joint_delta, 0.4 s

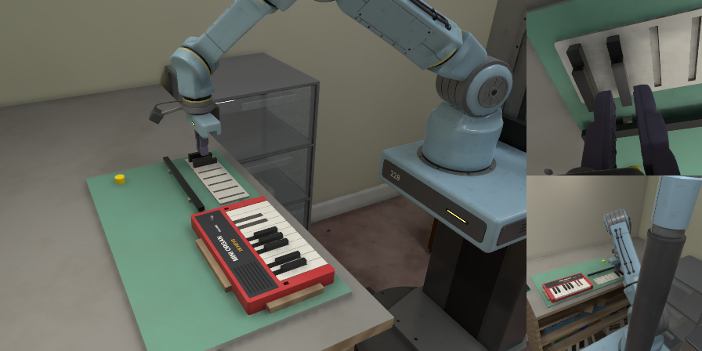R joints 11 51 -29 89 16 56 113, 565 -273 59, 0 0 -100, -2 100 0, 14. Torso joints 525. Base. Camera 855 626 514, -39 -78 -49, -90 44 0

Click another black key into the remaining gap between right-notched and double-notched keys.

R501504501500504494500500 B500500500
